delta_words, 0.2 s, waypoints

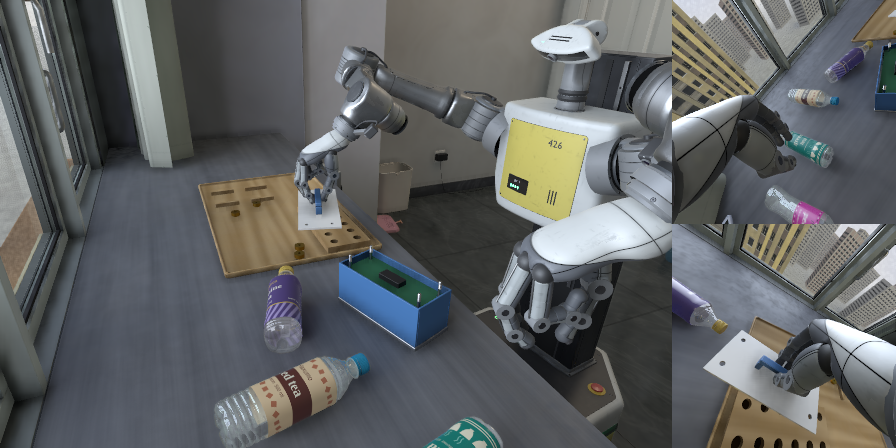R -39 383 944, 0 100 0, -99 0 -10, 8, tips 17 40 134, 25 65 135, 7 64 135, -11 46 60. L 208 289 361, 0 100 0, 100 0 -3, 24, tips 15 -31 134, 26 -70 135, 7 -71 136, -11 -43 71. Base. Camera 521, 0 43 90, 100 0 0

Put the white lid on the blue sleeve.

R right 25 up 6 near 45 ccw 7 close 8t500518493i498490497m499492496r500501500 L right 0 close 1t500500500i500500500m500500500r500500500 B500500500
